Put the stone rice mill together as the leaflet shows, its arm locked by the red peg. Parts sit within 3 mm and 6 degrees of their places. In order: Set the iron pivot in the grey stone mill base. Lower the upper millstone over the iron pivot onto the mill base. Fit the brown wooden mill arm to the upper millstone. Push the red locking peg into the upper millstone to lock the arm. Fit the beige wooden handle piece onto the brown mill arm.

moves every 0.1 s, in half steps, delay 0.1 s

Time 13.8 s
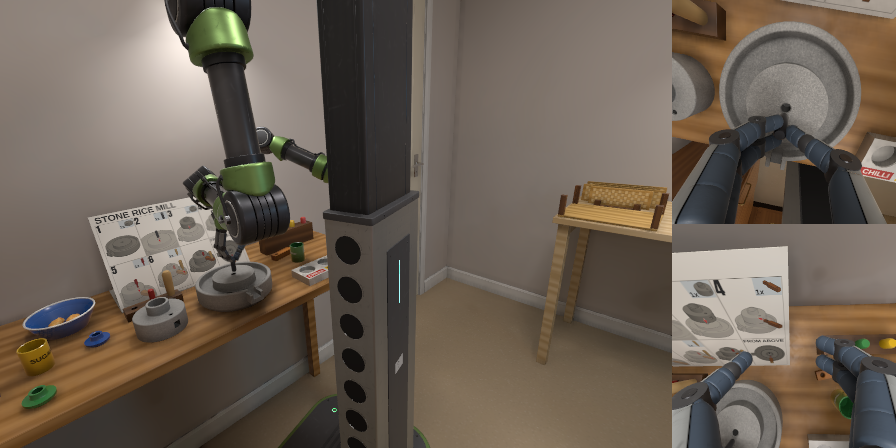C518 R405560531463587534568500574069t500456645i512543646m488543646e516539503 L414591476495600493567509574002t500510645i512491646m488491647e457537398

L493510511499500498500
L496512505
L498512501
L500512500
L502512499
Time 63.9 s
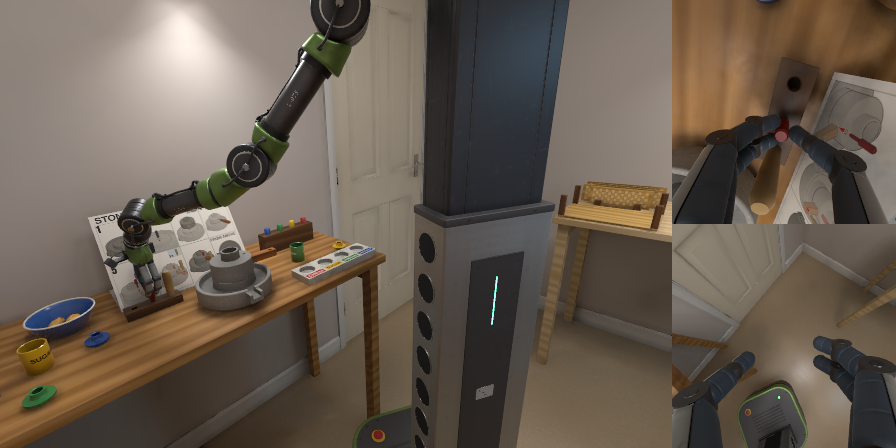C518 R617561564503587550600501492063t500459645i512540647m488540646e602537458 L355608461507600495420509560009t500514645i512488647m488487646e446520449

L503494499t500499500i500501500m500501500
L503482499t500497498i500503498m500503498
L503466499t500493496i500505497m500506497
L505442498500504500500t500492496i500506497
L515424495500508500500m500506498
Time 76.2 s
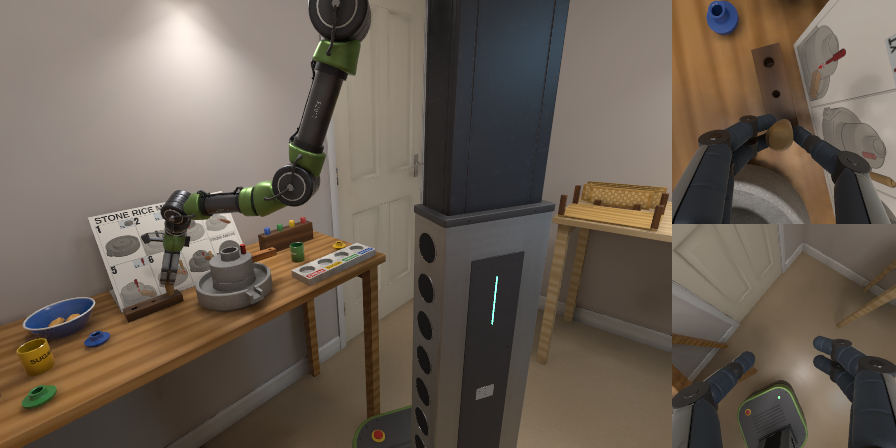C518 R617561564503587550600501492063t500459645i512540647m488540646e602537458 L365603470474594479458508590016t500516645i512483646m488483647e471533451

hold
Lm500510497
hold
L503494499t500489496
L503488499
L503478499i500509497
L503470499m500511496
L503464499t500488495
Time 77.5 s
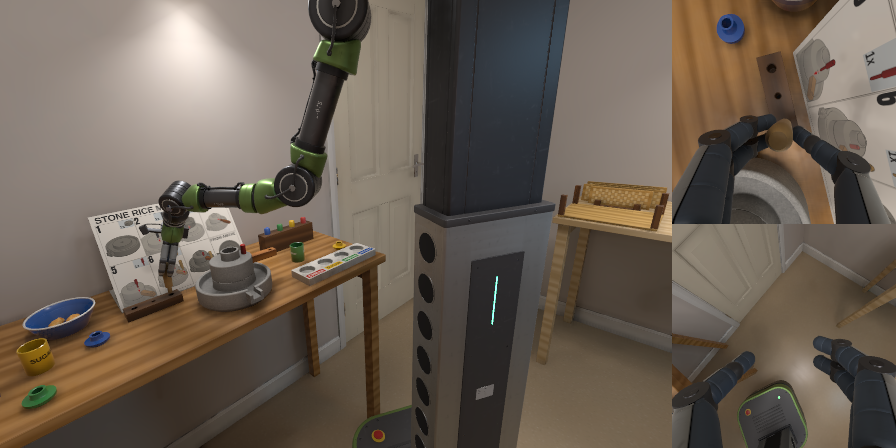C518 R617561564503587550600501492063t500459645i512540647m488540646e602537458 L365596470474594479458508590016t500516645i512483646m488483646e472534451

Li500510496
hold
hold
hold
hold
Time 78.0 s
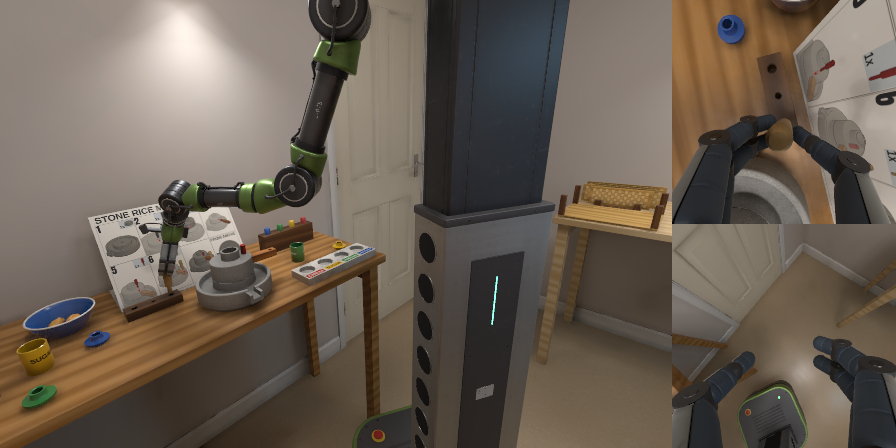C518 R617561564503587550600501492063t500459645i512540647m488540646e602537458 L365596470474594479458508590015t500516645i512483646m488483646e472534451

L503496499
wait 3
L509472503
L520446509
L543418524
L566406536
L588404550
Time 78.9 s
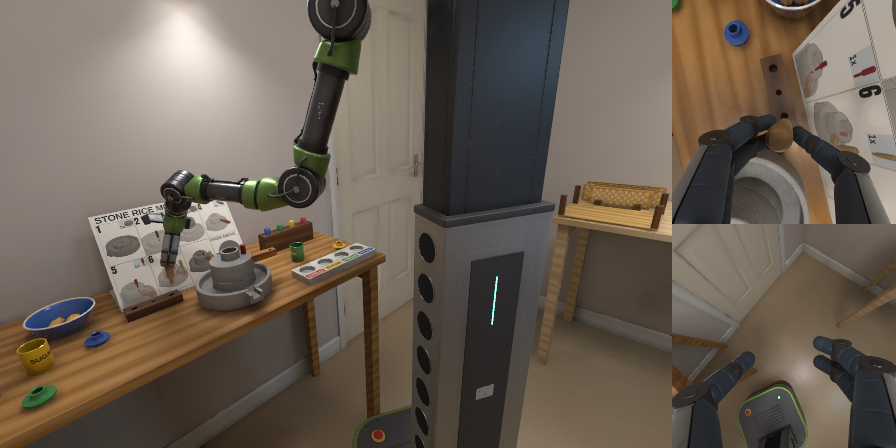C518 R617561564503587550600501492063t500459645i512540647m488540646e602537458 L369588472474594479458508590015t500516645i512483646m488483646e475535451

L603408556
L615420560
L622432558
L628446558
L633458556
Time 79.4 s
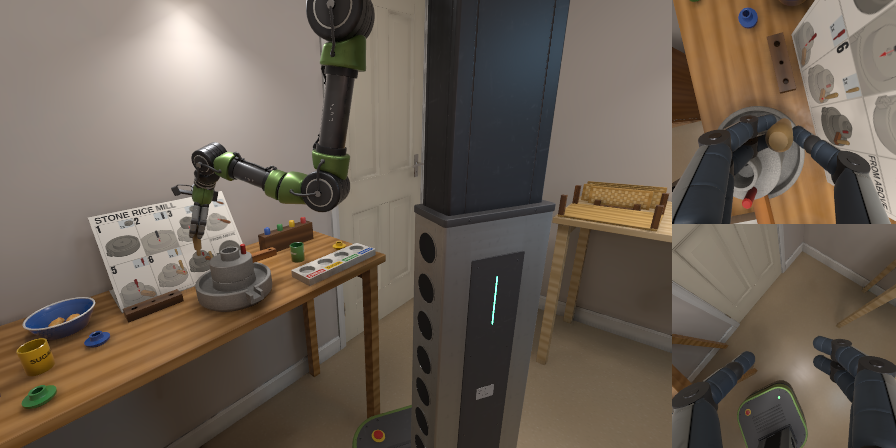C518 R617561564503587550600501492063t500459645i512540647m488540646e602537458 L389571484473594479458508590015t500516645i512483646m488483646e489538451

L638470553
L641482550
L645494547
L643504545
L642514542
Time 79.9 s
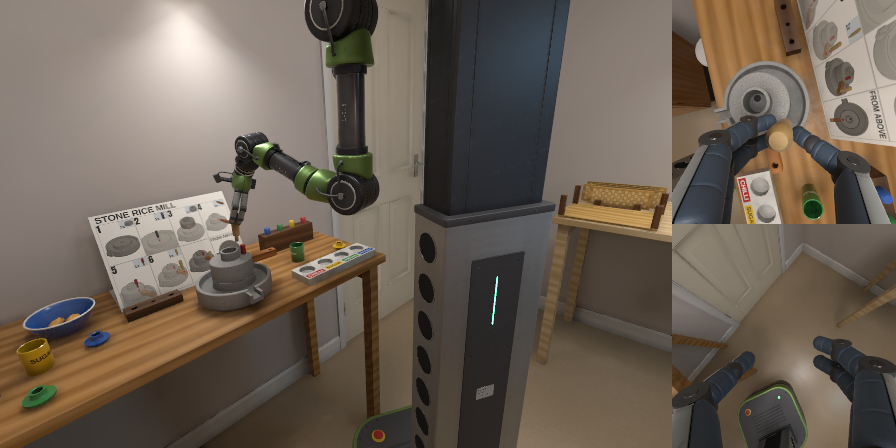C518 R617561564503587550600501492063t500459645i512540647m488540646e602537458 L420567496473594479458508590015t500516645i512483646m488483646e508539443

L637524538
L612536531500502500500
L584542521
L548534513
L526520505
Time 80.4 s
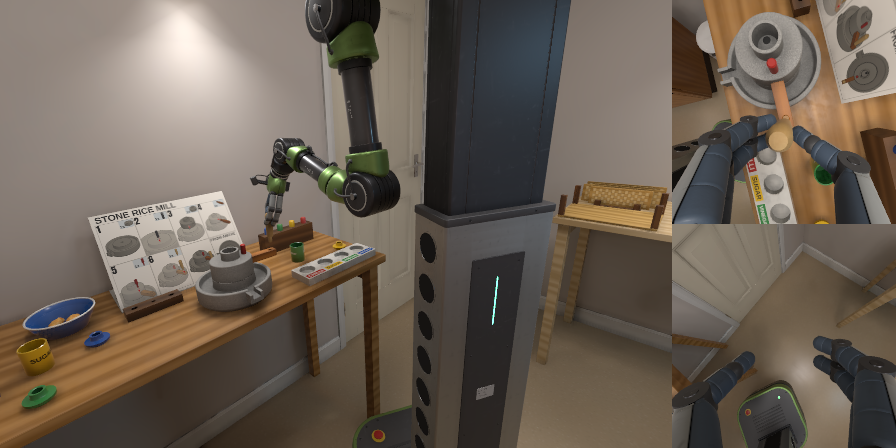C518 R617561564503587550600501492063t500459645i512540647m488540646e602537458 L441573502473594479459508591015t500516645i512483646m488483646e515537431

hold
hold
L501500498
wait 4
L499500497
hold
hold
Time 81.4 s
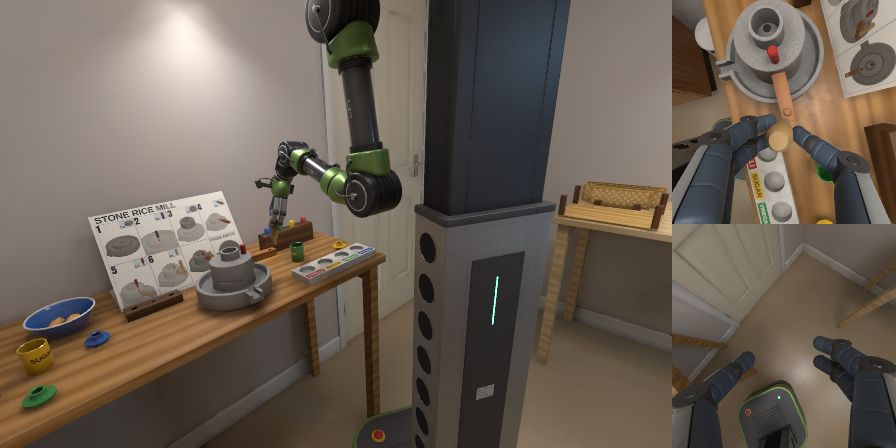C518 R617561564503587550600501492063t500459645i512540647m488540646e602537458 L442575502473594479459508591015t500516645i512483646m488483646e516537430

hold
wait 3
L491502497501500496500m500513495
L479504493501500492500
L472508490501500490500
L470508489501500490500
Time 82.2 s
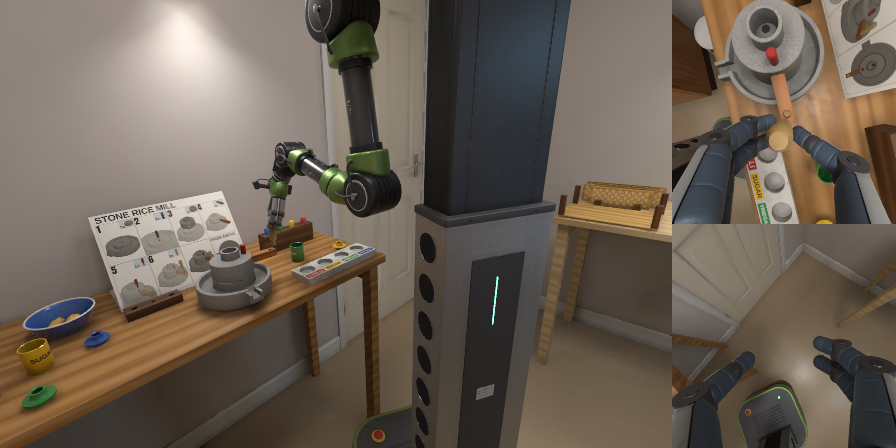C518 R617561564503587550600501492063t500459645i512540647m488540646e602537458 L440575501476595479459509591015t500516645i512483646m488483646e515537432

L477510492
L487510493
L495510496
L499510497
L501512498
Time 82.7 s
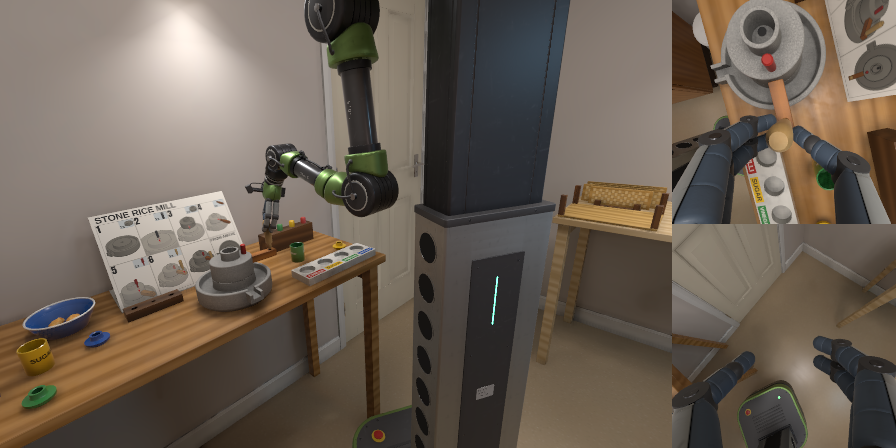C518 R617561564503587550600501492063t500459645i512540647m488540646e602537458 L437577500479596480459510591015t500516645i512483646m488483646e515538435

L501514498
hold
hold
hold
hold
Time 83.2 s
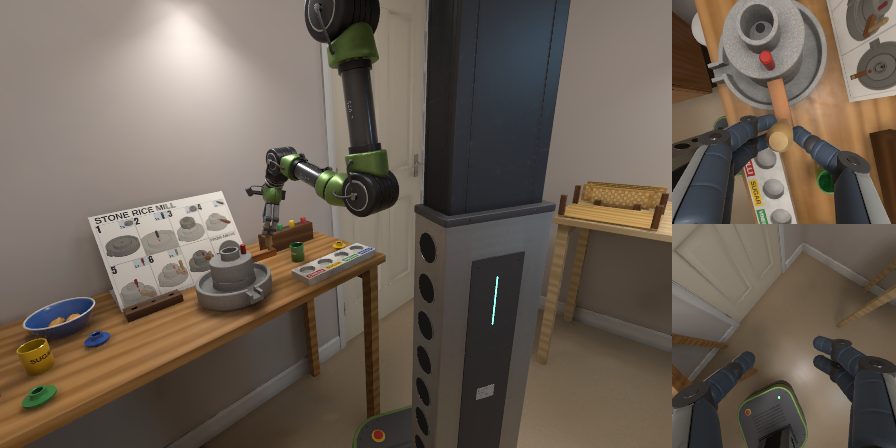C518 R617561564503587550600501492063t500459645i512540647m488540646e602537458 L436580500479596480459510591015t500516645i512483646m488483646e515538435

L501504498
L501510498
L501514496
L501516496
L501514496
L501512498
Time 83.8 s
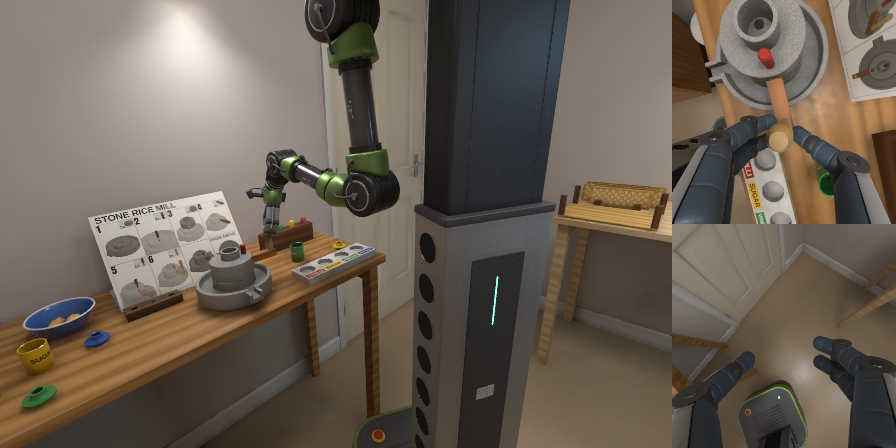C518 R617561564503587550600501492063t500459645i512540647m488540646e602537458 L437582500479596480459510591015t500516645i512483646m488483646e515538434

L501508498
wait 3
Lt500491497i500508498m500510497
Lt500497499i500503499m500503499
Lt500501500i500499500m500499500
Lt500502500i500498500m500498500
Lt500503500i500497500m500497500
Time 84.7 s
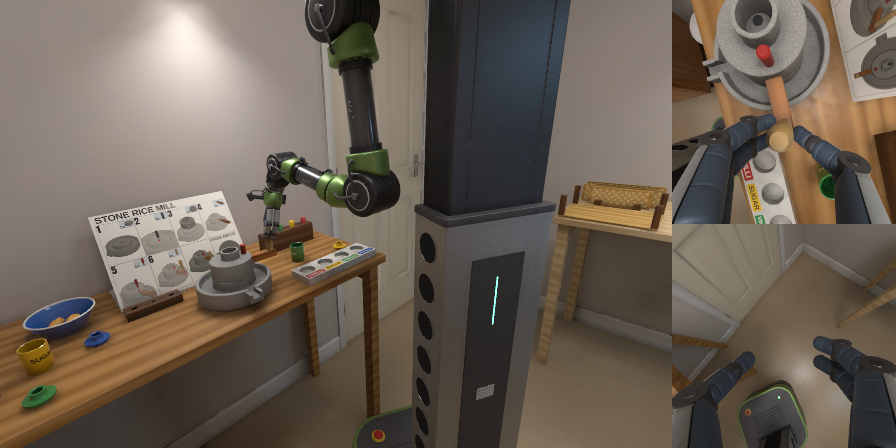C518 R617561564503587550600501492063t500459645i512540647m488540646e602537458 L437583500479596480459510591018t500518645i512482646m488482647e515538434

Lt500504500i500496500m500496500
Lt500508500i500493500m500493500
hold
hold
hold
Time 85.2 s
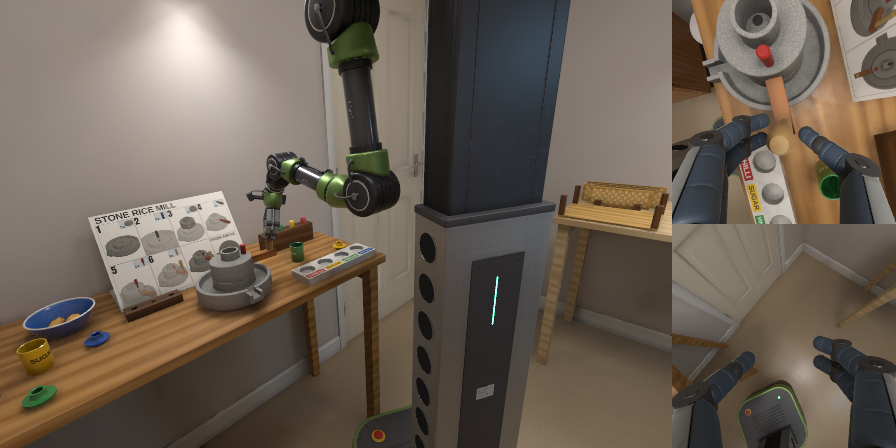C518 R617561564503587550600501492063t500459645i512540647m488540646e602537458 L437583500479596480459510591033t500526645i512475646m488475647e515538434

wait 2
L501496498
L501480498
L501460498
L501434498
L503412497
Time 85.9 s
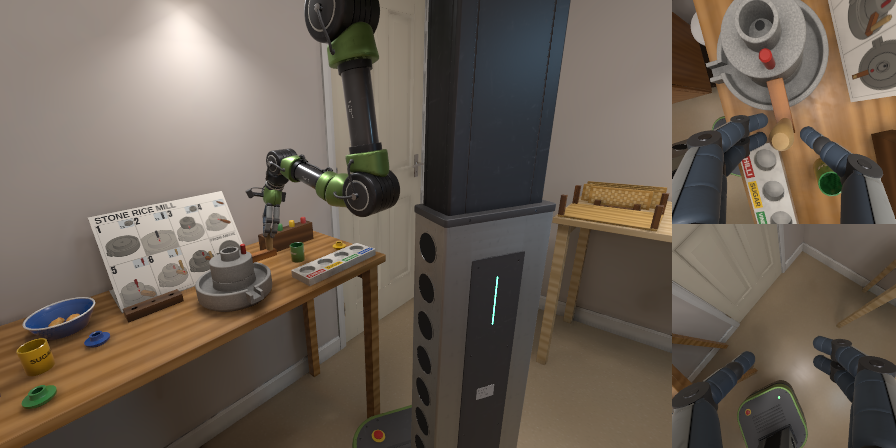C518 R617561564503587550600501492063t500459645i512540647m488540646e602537458 L437580500479596480459510591035t500527645i512474646m488474647e515538434

L515396488
L527392478
L533402472
L532420471
L523448478
